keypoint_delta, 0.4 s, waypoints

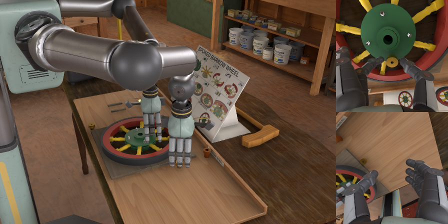R 37 660 892, 0 100 0, -10 0 -99, 64, tips 0 -42 145, 23 40 146, 0 40 146, -23 40 147. L -70 749 1188, -1 100 0, -14 0 99, 36, tips 0 27 145, 23 -94 136, 0 -26 147, -23 -96 135. Base. Camera 1587, 0 49 87, 100 0 0

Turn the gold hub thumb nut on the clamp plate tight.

R500500500499500496500500505t500499500i500500500m500500500r500500500 L486499478500499505501500496t500500500i500493494m500499500r500494495 B500500500
